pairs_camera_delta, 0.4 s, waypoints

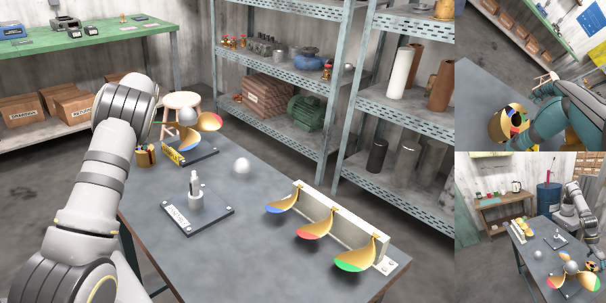R -256 -35 1005, 1 85 53, -38 -49 78, 74, tips 13 -4 104, 18 83 105, 3 83 105. Base. Camera 589, -1 -85 -53

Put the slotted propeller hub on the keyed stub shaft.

position x=+0 y=+23 z=+14 rotation rx=+0.1 ry=+0.1 rz=+0.0 grip=-1 thumb thumb_x=+0 thumb_y=+0 thumb_z=+0 index index_x=+0 index_y=+0 index_z=+0 middle middle_x=+0 middle_y=+0 middle_z=+0 | base forward=+0 left=+0 turn_left=+0.0
